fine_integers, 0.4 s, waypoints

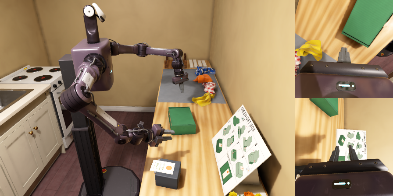R 462 -355 184, 86 39 -32, 34 3 94, 30. L 619 169 190, 18 -10 -98, -93 -34 -14, 0. Base. Camera 336 -1265 870, 1 89 -45, 100 -4 -4
46224,-35481,18350,12835,17561,13551,3004,61940,16924,19044,-25372,17889,-3227,0,0,0,0

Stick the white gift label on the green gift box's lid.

46173,-35506,18360,12836,17558,13553,3004,61912,16886,19069,-25366,17891,-3233,0,-934,1119,-1505
